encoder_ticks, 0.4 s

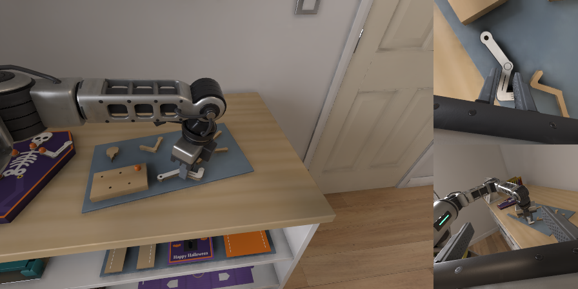R joints 34 49 8 102 -45 87 -35, 385 -233 313, 3 100 -7, 99 -4 -11, 110. L joints 88 31 -95 96 -102 97 144, 465 168 30, 6 28 -96, 98 -20 0, 25. Torso joints 378. Camera 124 18 403, 76 17 -63, 21 -98 0
2440,2601,2134,3214,1535,3043,1649,110,3048,2406,966,3145,882,3157,3681,25,378

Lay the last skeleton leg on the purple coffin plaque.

2439,2601,2134,3214,1535,3043,1649,110,3053,2407,969,3148,887,3162,3682,0,378
